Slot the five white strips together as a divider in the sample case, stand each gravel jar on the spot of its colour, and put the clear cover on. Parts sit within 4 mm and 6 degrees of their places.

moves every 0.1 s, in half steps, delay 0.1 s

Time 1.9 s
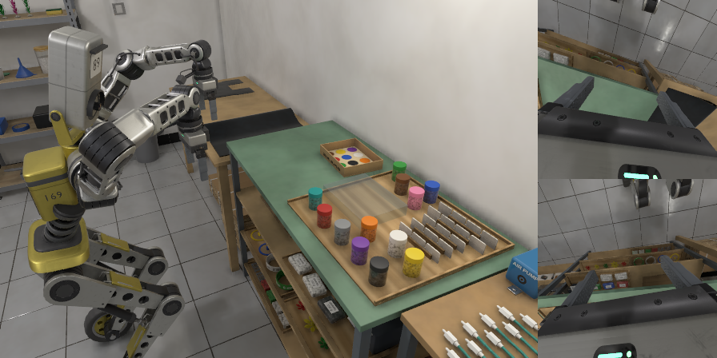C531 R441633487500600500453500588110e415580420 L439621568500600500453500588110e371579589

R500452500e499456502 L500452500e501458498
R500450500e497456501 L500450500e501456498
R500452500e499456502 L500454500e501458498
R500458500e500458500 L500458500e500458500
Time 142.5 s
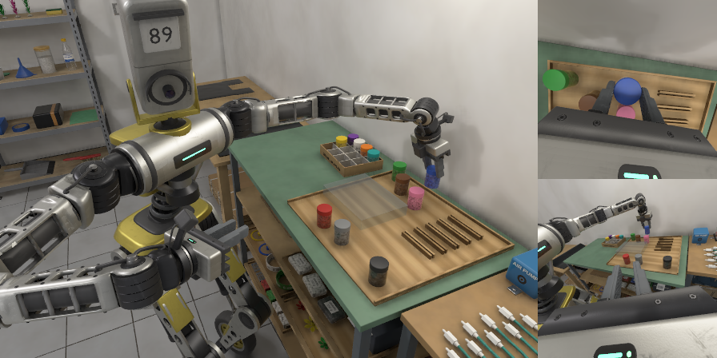C531 R481611391561517578579500438021e376609351 L618648500532594511531500405043e540604534

L437476603500472500500
L432492610499470502500
L430502609499468502500
L429502611500468500500
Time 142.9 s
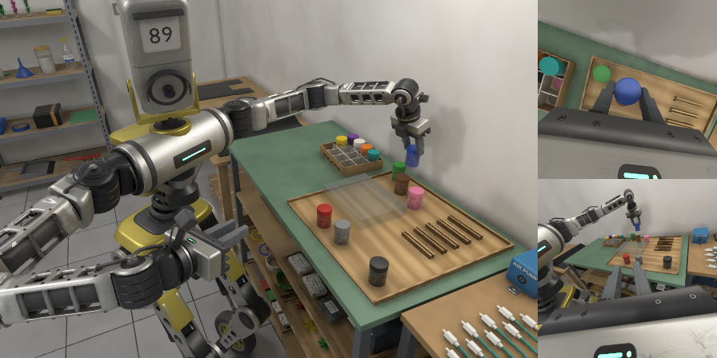C531 R481611391561517578579500439021e376609351 L605641521530594517549500413043e530603552

L429500611502470501500
L429500611501470503500
L430500609499468502500e425502558
L430500609500468500500e423506553
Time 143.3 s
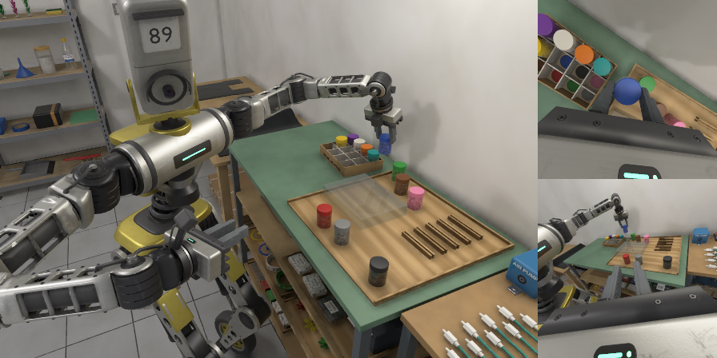C531 R481611391561517578579500439021e376609351 L590641544525594524568500427043e515602568

L430500609500470500500e423506544
L431502607500470500500e424504535
L439506595501472503500e433502526
L448512579501478503500e444500521
